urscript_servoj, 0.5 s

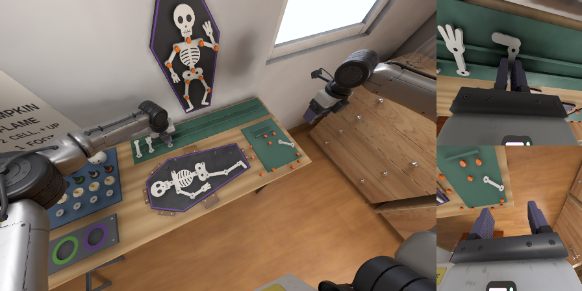R joints 120 77 -119 106 96 -89 21, 446 -476 178, 0 0 -100, 10 -100 0, 64. L joints 92 16 -113 71 96 -67 60, 629 82 27, 7 0 -100, 10 -99 0, 10. Torso joints 233. Camera 222 -21 585, 46 -16 -87, -32 -95 0
servoj([2.1014, 1.3522, -2.0746, 1.8441, 1.6824, -1.5579, 0.3661]) # right
rq_move(81) # right
servoj([1.5979, 0.2738, -1.9674, 1.2338, 1.6699, -1.1766, 1.0494]) # left
rq_move(228) # left
set_torso([0.233])

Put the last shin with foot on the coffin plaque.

servoj([2.1017, 1.3527, -2.0745, 1.8437, 1.6820, -1.5586, 0.3653]) # right
servoj([1.6341, 0.2782, -1.9394, 1.2921, 1.6752, -1.2093, 0.9585]) # left
rq_move(254) # left
